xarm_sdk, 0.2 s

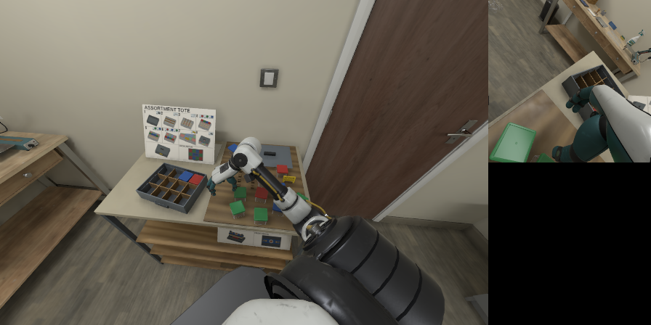R 422 -251 115, 2 -2 -100, 50 87 -1, 66, tips 15 6 125, 23 87 126, 7 88 126, -10 40 66, -21 39 60. Base. Head -40 43. Camera 61 -57 661, 55 -46 -69, -64 -77 1
arm.set_servo_cartesian([421.7, -251.2, 114.8, -179.5, 1.6, 150.3])
arm.set_gripper_position(586)
arm.move_thumb(14.9, 6.2, 124.6)
arm.move_index(23.4, 87.3, 125.6)
arm.move_middle(6.6, 87.6, 125.8)
arm.move_ring(-9.6, 39.7, 65.8)
arm.move_little(-21.1, 39.0, 59.6)
base.move(0.0, 0.0, 0.0)
head.move(-39.5, 43.2)

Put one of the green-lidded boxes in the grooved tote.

arm.set_servo_cartesian([379.2, -263.0, 116.4, -179.8, 0.6, 157.3])
arm.set_gripper_position(589)
arm.move_thumb(15.0, 6.0, 124.6)
arm.move_index(23.4, 87.5, 125.6)
arm.move_middle(6.6, 87.8, 125.8)
arm.move_little(-20.9, 39.0, 59.7)
base.move(0.0, -0.2, 0.0)
